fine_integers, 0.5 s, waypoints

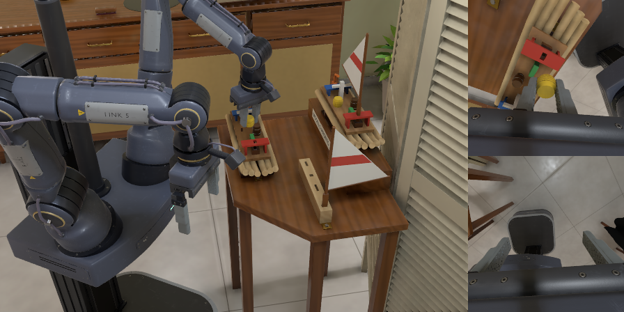R 407 -180 303, 0 0 -100, 0 -100 0, 110. L 290 327 172, -14 9 -99, -55 -83 0, 27. Base. Camera 812 -841 990, -36 72 -59, 91 41 -4
40694,-18034,30344,-31414,4,38,11000,29016,32682,17185,-29537,8888,2503,2673,0,0,0

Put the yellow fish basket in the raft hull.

40704,-18045,30340,-31417,5,15,11000,22994,40566,11336,-29975,7401,2542,1664,-5,9,1
